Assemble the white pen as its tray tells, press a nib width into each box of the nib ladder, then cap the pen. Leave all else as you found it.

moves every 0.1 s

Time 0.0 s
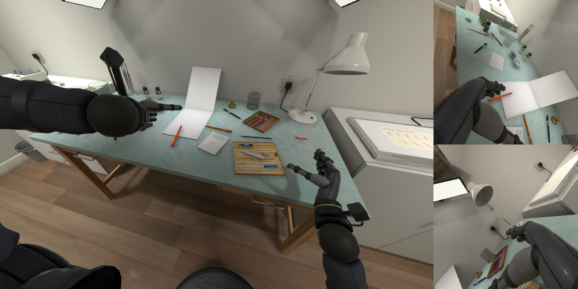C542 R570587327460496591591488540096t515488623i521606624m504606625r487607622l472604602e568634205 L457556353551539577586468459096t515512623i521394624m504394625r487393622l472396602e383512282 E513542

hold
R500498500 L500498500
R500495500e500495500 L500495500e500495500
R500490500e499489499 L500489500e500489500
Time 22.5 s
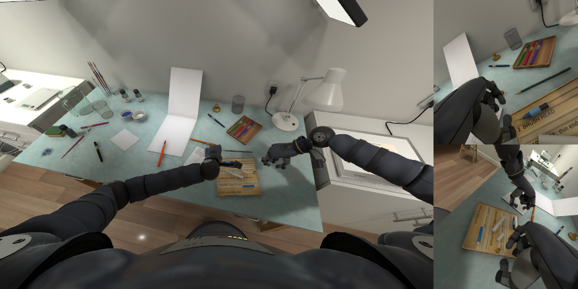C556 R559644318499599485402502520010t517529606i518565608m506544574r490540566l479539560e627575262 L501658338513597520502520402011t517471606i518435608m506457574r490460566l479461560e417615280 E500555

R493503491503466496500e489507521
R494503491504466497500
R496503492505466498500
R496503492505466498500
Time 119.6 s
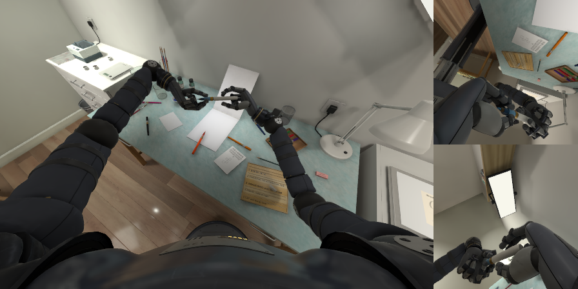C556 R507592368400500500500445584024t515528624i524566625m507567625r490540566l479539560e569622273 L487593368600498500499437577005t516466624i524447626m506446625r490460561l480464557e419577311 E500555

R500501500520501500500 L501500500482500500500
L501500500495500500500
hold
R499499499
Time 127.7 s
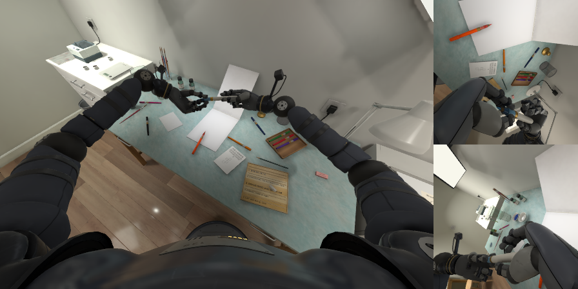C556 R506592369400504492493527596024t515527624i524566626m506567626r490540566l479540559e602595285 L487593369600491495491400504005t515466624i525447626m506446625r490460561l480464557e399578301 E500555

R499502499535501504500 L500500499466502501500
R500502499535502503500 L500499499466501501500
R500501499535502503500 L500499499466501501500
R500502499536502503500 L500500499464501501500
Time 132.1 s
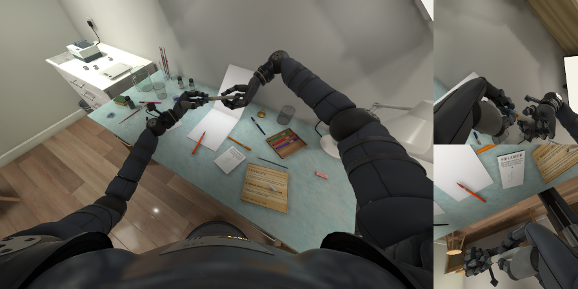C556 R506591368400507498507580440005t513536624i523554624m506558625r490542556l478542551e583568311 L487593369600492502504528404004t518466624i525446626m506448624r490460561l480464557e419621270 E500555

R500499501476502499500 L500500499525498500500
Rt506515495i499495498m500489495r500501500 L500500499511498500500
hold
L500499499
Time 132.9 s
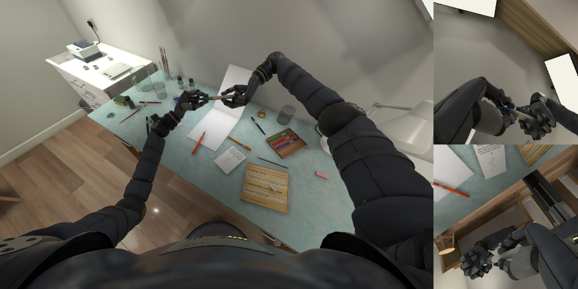C556 R506591369400508498506565425005t513536624i523554624m507559625r490543556l478542551e577567313 L487593369600491503507549413003t521465623i525445627m506448624r490460561l480464557e429624270 E500555

hold
Rt507515495m498488494
hold
hold
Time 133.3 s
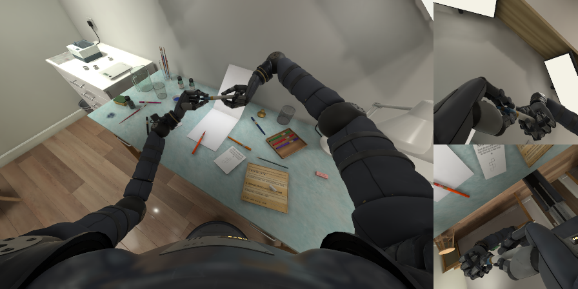C556 R506591369400508498506565425005t516536624i523553624m506559625r490543556l478542551e577567313 L487593369600491503507549413003t521465623i525445627m506448624r490460561l480464557e429624270 E500555

R500500500493501500500 L499500500506500501500
R500499499487501500500 L499499499513499501500
R500500500484501500500 L499499500516499500500
R501500500485501500500t502514495i499497499 L500500500514499500500
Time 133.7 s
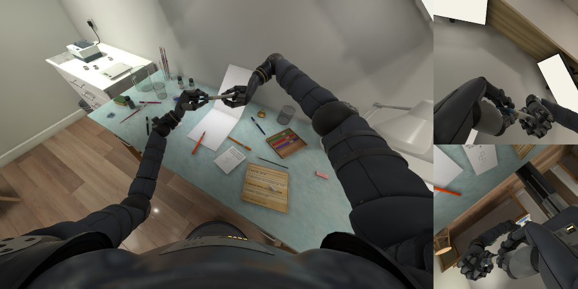C556 R506591369400507498505553415002t519538623i523551623m505559625r490543556l478542551e572567314 L487592369600492503507561421003t521465623i525445627m506449624r490460561l480464557e434623272 E500555

R501500500491501500500 L500501500509499500500
Rt497509497i500497499
R500499499t497507497i500498499m500489495
Rt497509497i500497499
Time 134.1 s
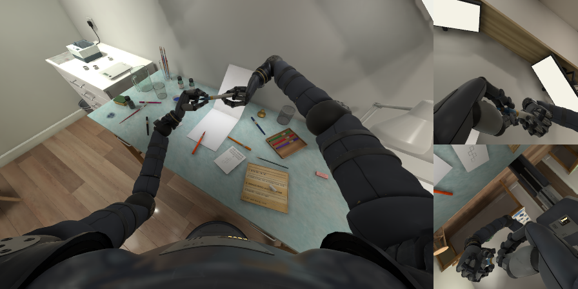C556 R507591369400507499505546411000t519539623i523550623m505558625r490543556l478542551e570567315 L487592369600491503508567427003t520465623i525445627m506448624r490460561l480464557e436623273 E500555

Rt498508497i499498499m500492496
Rt500503499i500499500m500497499
Rt501500500i500501500m500501500
Rt500499500i500503500m500502500
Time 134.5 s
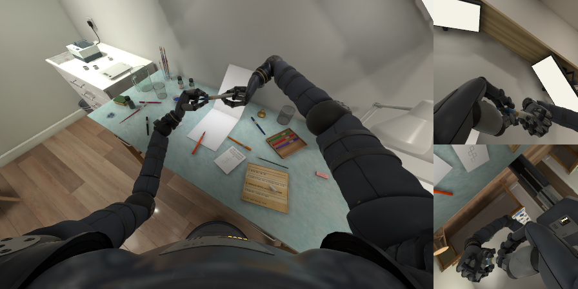C556 R507591369400507499505546412002t519538623i523551623m505559625r490543556l478542551e570567315 L487592369600491503508567426003t520465623i525445627m506448624r490460561l480464557e436623273 E500555

Rt500497500i500504500m500503500
Rt500496500i500505500m500504499
Rt498491500i501510501m500507499r500498503l500499503
Rt497493501i501512502
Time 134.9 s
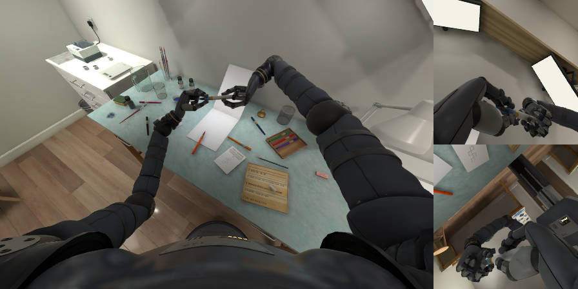C556 R507591369400507499505546412010t519534623i523555623m505563625r490543556l478541551e570567315 L487592369600491503508567426003t519465623i525445627m506447624r490460561l480464557e436623273 E500555

Rt497495501i501512502m501503501r500498507l501498506
Rm501500501r500500504l501499503
Rt498499500i500501500r500500503
Rm500499500r500500502l500500502
Ri500498500
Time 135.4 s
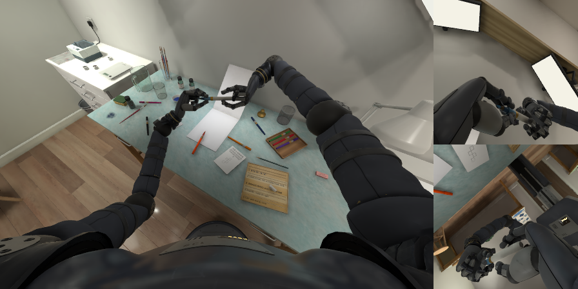C556 R507591369400507499505546412024t515528624i524567625m506567625r490541563l479539556e570567315 L487593369600491503508567426003t519464623i525445627m506447624r490460561l480464557e436623273 E500555

Rr500500502
R500500500503500500500r500500502l500500502
R500500500519498500500
R501500500536497500500r500499501l501500501 L500499500499501500500
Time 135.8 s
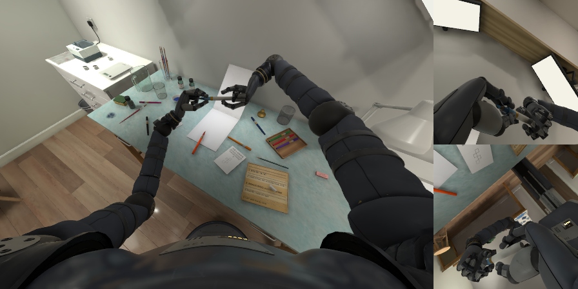C556 R506591369400507498506556417024t515528624i524566625m506567625r490541565l478539559e574567314 L487593369600491503508567426003t519464623i525445627m506447624r490460561l480464557e436623273 E500555

R501499499545496501500e547500484
R501499499549496501500 L501500499499500501500
R501499499550496501500
R500500500550495501500 L499500500499500500500
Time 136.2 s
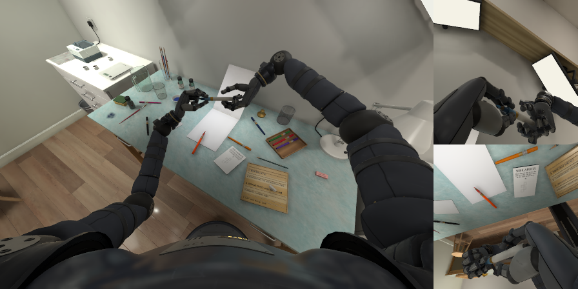C556 R507591369400508498508596474024t515528624i524566625m506567625r490540566l479539559e592569307 L487593369600492502507566425003t519464623i525445627m506447624r490460561l480464557e435623273 E500555

R500500500550495501500 L499499500498500499500
R500500500550496501500e529512476
R500499499550496502500 L501500500499500500500
R500499499548496502500
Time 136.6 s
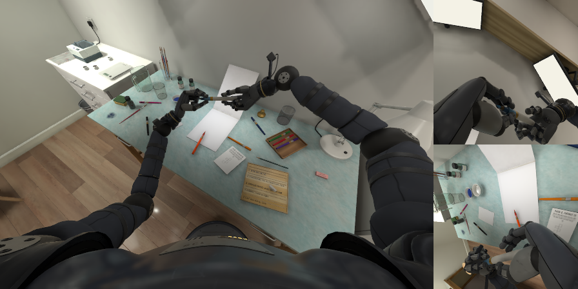C556 R507591369400509497506588547024t515528624i524566625m506567625r490540566l479539559e604575296 L487593369600492503507565424003t519464623i525445627m506447624r490460561l480464557e435623273 E500555

R500500499533498501500 L500500500499500500500
R500500500513499500500
R500500501502500500500
hold
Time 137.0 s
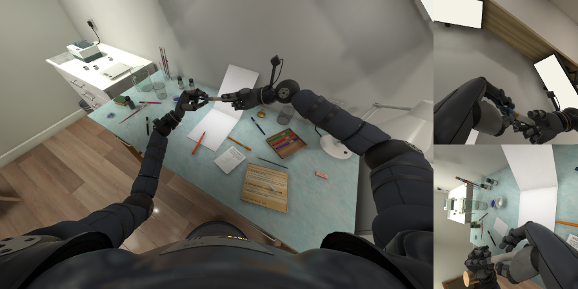C556 R507591369400509497504570571024t515528624i524566625m506567625r490540566l479539559e607578292 L487593369600492503507564423003t519464623i525445627m506447624r490460561l480464557e435623273 E500555

hold
hold
L500499499
R499499499
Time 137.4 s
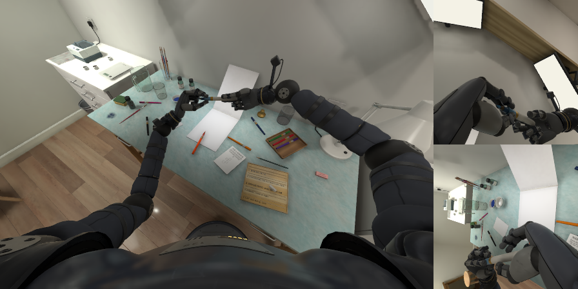C556 R507591369400509497504571571024t515528624i524566625m506567625r490540566l479539559e607578292 L487593369600492503507564424003t519464623i525445627m506447624r490460561l480464557e435623273 E500555

hold
hold
hold
R501501497500504503500t500504500i500495500m500495500
R501502495501508506500
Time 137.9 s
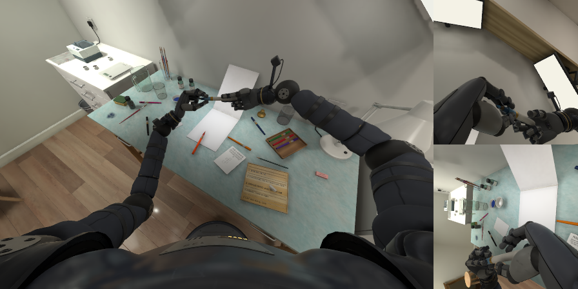C556 R507591368400507499505571571022t515528624i524565625m506566625r490540566l479539559e608579291 L487593368600492503507564424003t519464623i525445627m506447624r490460561l480464557e435623272 E500555

R500502495501506505500t500504500i500495500m500495500e507501493
Rt500504500i500495500m500495500
Rt500504500i500495500m500495500
R500500500t500504500i500495500m500494500
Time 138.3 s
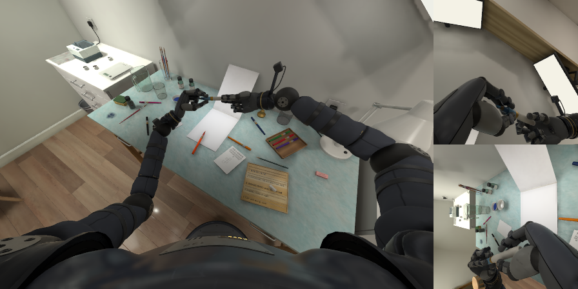C556 R507591367400503505505570571010t515534624i524559626m506559626r490540566l479539559e609579290 L487592369600492503507564424003t519464623i525445627m506447625r490460561l480464557e435623273 E500555

Rt500502500i500494500m500499500
Rt500504499i499498499m500498499
Rt501512496i498495498m500494497r500501498l500500498
Rt502519493i498493496m499491495r500500497
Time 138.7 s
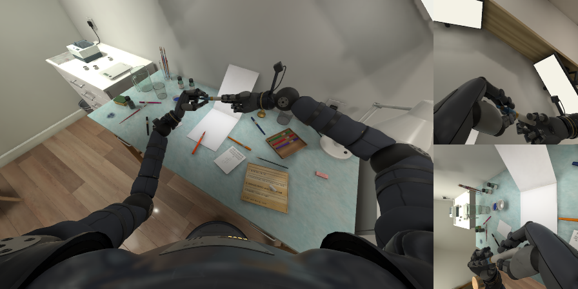C556 R507591367400503505505570571007t515535624i524557626m506558626r490540565l479539559e609579290 L487592369600492503507564424003t519464623i525445627m506447625r490460561l480464557e435623273 E500555

Rt502514495i499493497m499492496r500500497l501500497
Rr500500497
Rt501513496r500500497l501500498
Rr500500497l500500498
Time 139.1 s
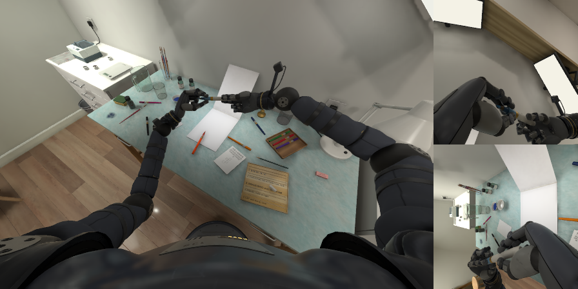C556 R507591367400503505505570571005t515536624i524556625m505557625r490540561l479539556e609579290 L487592369600492503507564423003t519464623i525445627m506447625r490460561l480464557e435623273 E500555

Rt501513495l501498500
hold
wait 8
Lt499494498i498505498m500502499
Lt501500500i500501500m500501500
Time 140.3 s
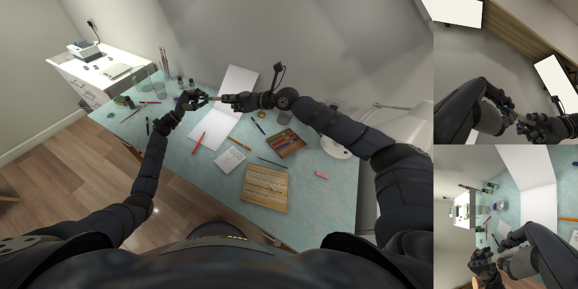C556 R507591367400503505505570571005t515536624i524556625m505557625r491540560l480538555e609579290 L487592369600492503507564423004t519465623i525445627m506447625r490460561l480464557e435623273 E500555

Lt500502500i500499500m500498500
Lt499503500i500498500m500497500
Lt499503500i500496500m500496500
Lt498508500i499489499m500489500r500500501l500499501
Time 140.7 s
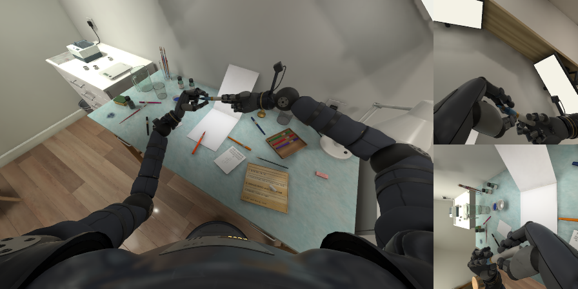C556 R507591367400503505505570571005t515536623i524556625m505557625r491540560l480538555e609579290 L487592369600492503507564424011t519468624i525441627m506443625r490460561l480464557e435623273 E500555

Lt498512500i499484499m500485500r500500502
Lt497509501i499489499r500499503
Lt498503501r500500503l500499500
Lt498500501i499500500m501498501l500499500
Lt499499500r499500502
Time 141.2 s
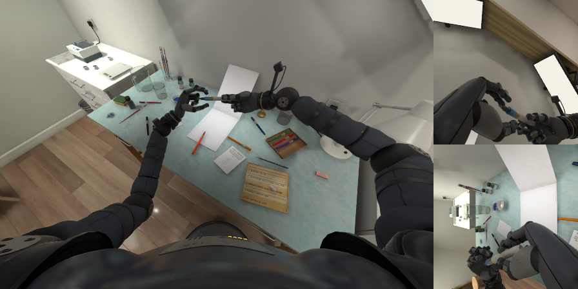C556 R507591367400503505505570571005t515536623i524556625m505557625r491540560l480538555e609579290 L487592369600492503507564424034t516478625i524428626m506429625r491459564l479462558e435623273 E500555

Ll500499501
hold
hold
L495500500491501501500e477499496
L486500500473501501500e445494490
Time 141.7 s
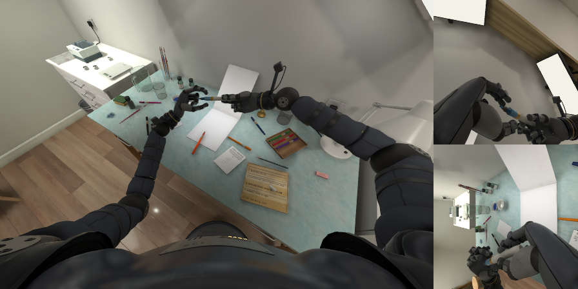C556 R507591367400503505505570571005t515536623i524556625m505557625r491540560l480538555e609579290 L486592369600492502507560420034t515477624i523429626m507429626r490459565l479461559e431623272 E500555

L479500499462501502500e424483490
L479499498461501502500e419467498
L482499499462501501500
L483499500462501501500
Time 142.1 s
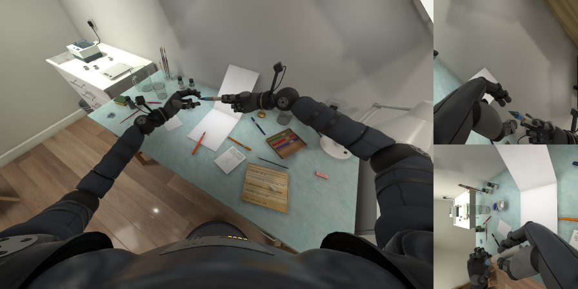C556 R507591367400503505505570571005t515536623i524556625m505557625r491540560l480538555e610579290 L478593368600497503504502400034t515477624i523429626m507429626r490459565l479461559e399610272 E500555

L482500501463501502500
L480500501462501502500
L477501501458501502500
L476500501454501502500
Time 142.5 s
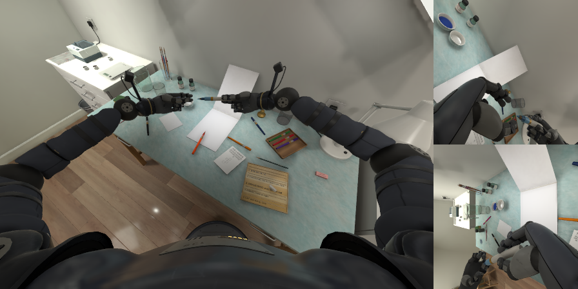C556 R507591367400503505505570571005t515536623i524556625m505557625r491540560l480538555e610579290 L469593369600502502503446416034t515477624i523429626m507429626r490459565l479461559e379582278 E500555

L483500501467501502500
L494499500486500501500
L500500500
hold
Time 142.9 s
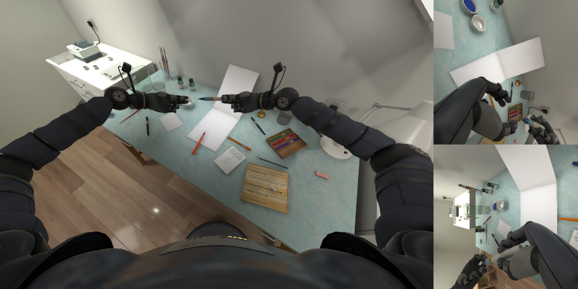C556 R507591367400503505505570571005t515536623i524556625m505557625r491540560l480538555e609579290 L466593369600504501504430429034t515477624i523429626m507429626r490459565l479461559e377575281 E500555

hold
Lt499502500i500497500m499502498
Lt499512502i498486502m499515489
Lt500524501i496475500m499522474
Lt500530499i493472498m500523458
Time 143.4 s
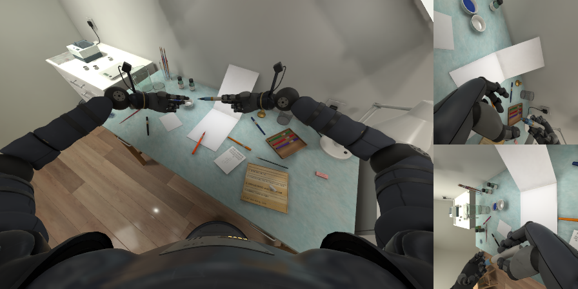C556 R507591367400503505505570571005t515536623i524556625m505557625r491540560l480538555e609579290 L466593369600504501504430429050t515494626i521409627m504449606r490459565l479461559e377575281 E500555

Lt501523497i494480496m502512466
Lt500513497m501502480
Lm500502493
Lm500501495
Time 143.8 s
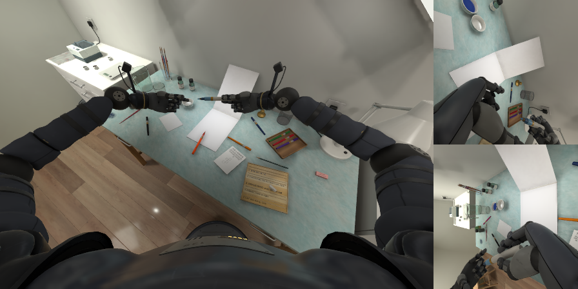C556 R507591367400503505505570571005t515536623i524556625m505557625r491540560l480538555e609579290 L466593369600504501503430429070t515512623i516398625m506456577r490459565l479461559e377575281 E500555

hold
hold
hold
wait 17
R506516487499499501500 L502502496507502512500t500490502i499504501
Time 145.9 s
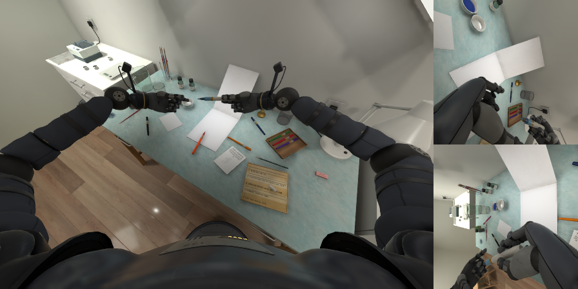C556 R507592367400503504505570571005t515536623i524556625m505557625r491540560l480538555e609579290 L466593369600506501505431428070t515512623i516397625m506457574r490459565l479461559e377575281 E500555

R511532473499498502500 L503503492514503523500t500484501i499512501
R515539466500497502500 L505502490518503527500t500484497
R514535468500497502500 L506502489518503528500t500488492i500507498
R508523481 L505503490517503528500t500488485i500507490
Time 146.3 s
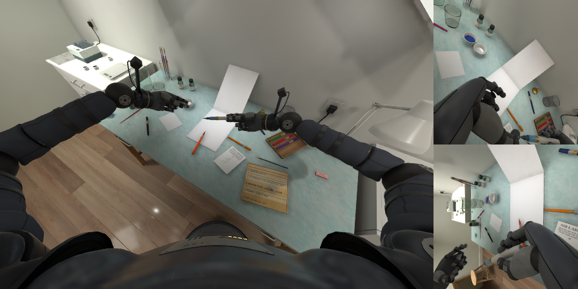C556 R512607354400500501501571570005t515536623i524556625m505557625r491540560l480537555e615584279 L467596365590544503524458413043t515492619i515411625m506457574r490459565l479461559e375568282 E500555

R502508494 L504504491518503527500t501490486i501511483
L505505491518503527500t501488490i501510484
L506505490518502528500t501490496i501510491
L507504490518502528500t501489499i501510498
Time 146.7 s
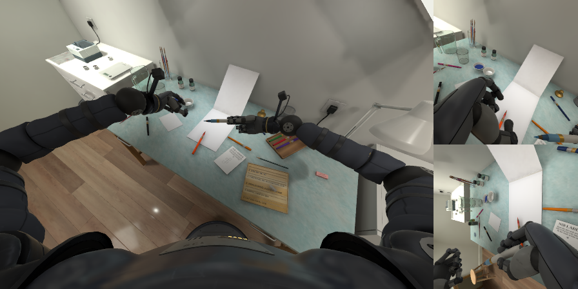C556 R513608353400500501501571570005t515536623i524556625m505557625r491540560l480537555e616585277 L469599361566574516530493405022t516478607i516425608m506457574r490459565l479461559e377567284 E500555

L508505490518503528500t501492500i501511500
R500500500 L507505490518503528500t500501499i500501499m500500499
L507506489518503527500t500505500i501503500m500500499
L507507489517503527500t500501500i500503500m499500500e516505516
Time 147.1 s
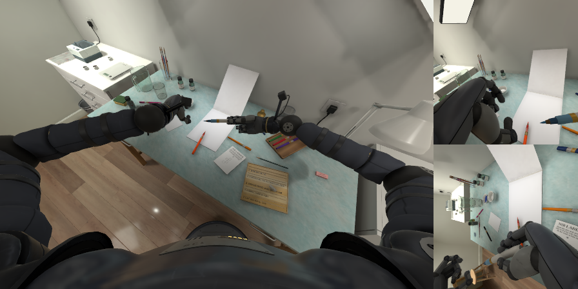C556 R513608353400500501500571570005t515536623i524556625m505557625r491540560l480537555e616585277 L471602357533587535521530407018t517477607i517432608m506457574r490459565l479461559e382569290 E500555

L507507489517503528500t500498500m500500501e518505517
L507507489518503528500t500496500i500502500e520508516
L507508489517503525500t500498499i500503499e519509514
L505505493510502515500t500494498i501507497m500500498r500500498l500499499
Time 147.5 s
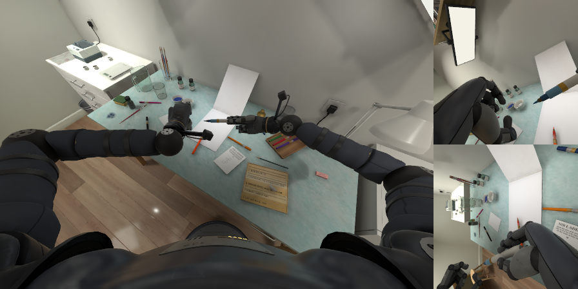C556 R512608353400500501500571570005t515536623i524556625m505557625r491540560l480537555e616585278 L472605353502583556501556417012t517473606i518436607m506457574r490459565l479461559e389572296 E500555

L502501498504500506500t500500499i500501500m500499500r500501501l500500501
Lt501496499i501503499m500500498r500500499l500500499
L499501500t500500501i499496501m500500501r500500501l500500501
R501500499499500499500 Lt500500501
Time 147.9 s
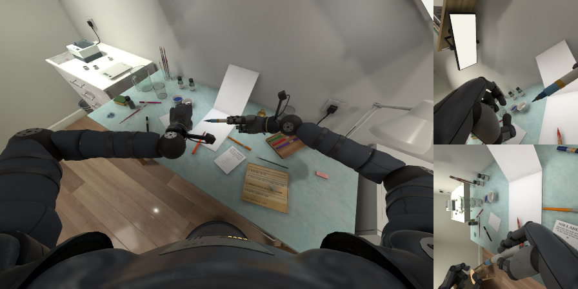C556 R513608353400500501501571570005t515536623i524556625m505557625r491540560l480537555e616585278 L472605353500582558500558418008t517470606i518437607m506457573r490459565l478461559e391573297 E500555

R509503498495501495500 L500500500i499497501
R517505496491502490500
R522505495488503487500
R522505495488504486500
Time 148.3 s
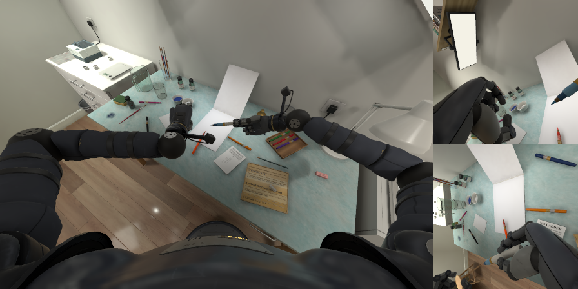C556 R520610351401515503514579559005t515536623i524556625m505557625r491540560l480537555e619579277 L472605353500582557500557418010t517471606i517435608m506457574r490459566l478461560e391573297 E500555

R521506496488504486500
R521507496488503486500e504483504
R523508496487503487500
R525509496488503487500
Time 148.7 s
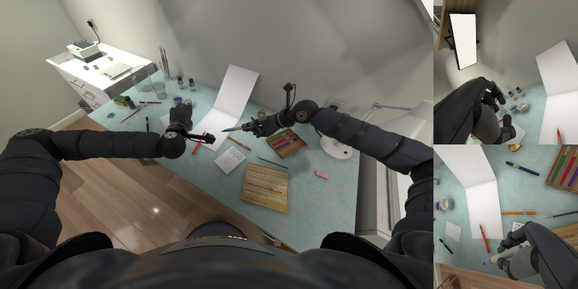C556 R529614350406533504531584545005t515536623i524556625m505557625r491540560l480537555e621573278 L472605353500582557500557418010t517471606i517435608m506457574r490459566l478461560e391573297 E500555

R528514494488503486500
R532519493488503487500
R535526493491502490500
R537531493494501493500
